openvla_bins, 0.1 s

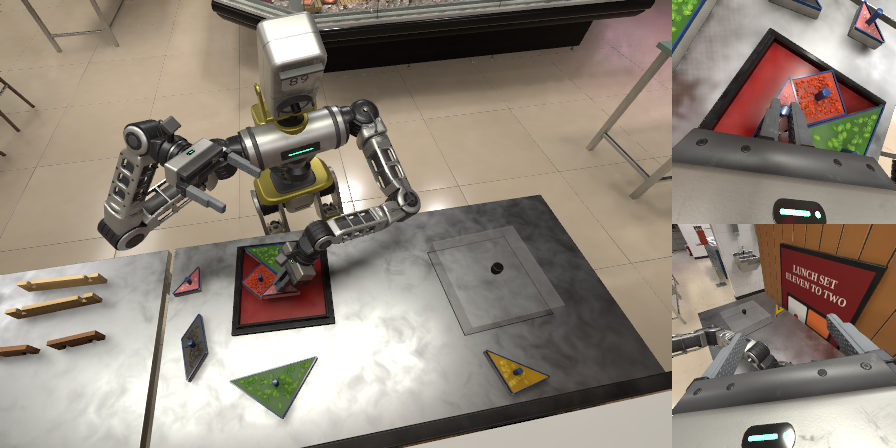R -190 -70 637, 88 48 -4, -37 62 -69, 110. L -159 170 919, -56 68 46, -45 -72 53, 13. Base. Camera 1782, -1 -58 -81

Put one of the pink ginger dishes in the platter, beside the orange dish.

128 128 128 128 128 128 255 128 130 130 128 128 128 1 128 128 128
